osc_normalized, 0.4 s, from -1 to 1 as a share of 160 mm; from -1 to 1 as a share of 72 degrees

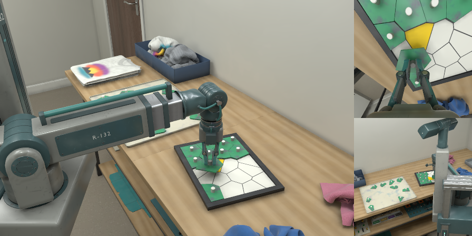R 521 209 70, -1 1 -100, 100 -6 -1, 12. Base. Camera 452 -683 743, -3 87 -50, 100 2 -3

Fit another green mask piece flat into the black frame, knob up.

[0.268, -0.314, -0.035, 0.004, -0.004, 0.307, 1.00, 0.000, 0.000, 0.000]
